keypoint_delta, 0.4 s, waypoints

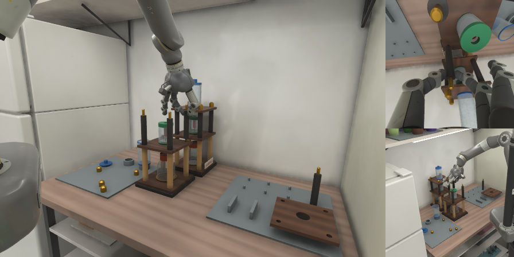R -23 115 848, 21 89 40, -79 -9 60, 15, tips 0 -19 175, 30 96 176, 0 19 177, -30 95 176. Base. Camera 417, 0 21 98, 100 -2 0

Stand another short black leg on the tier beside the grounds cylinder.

R499510500490498508512501491t500526488i500500500m500458477r500500500 B500500500
